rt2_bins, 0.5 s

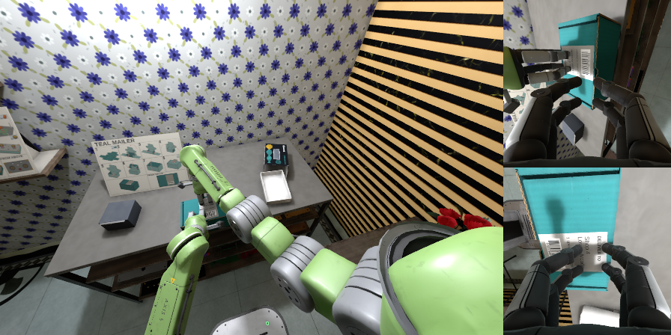R 594 52 920, -7 0 -100, 100 1 -7, 28, tips 18 -14 146, 18 31 151, -18 32 151, -18 -14 147. L 472 81 957, 68 0 -74, -74 0 -68, 16, tips 18 16 146, 18 -16 147, -18 -16 147, -18 16 147. Base. Camera 115 -21 1564, 68 -20 -70, -28 -96 0

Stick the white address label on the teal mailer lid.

0 116 128 116 128 111 128 230 128 128 128 128 117 125 128 111 123 128 128 128 98 178 143 128 107 128 223 128 128 128 128 128 128 128 128 128 128 128 128 128 128 128
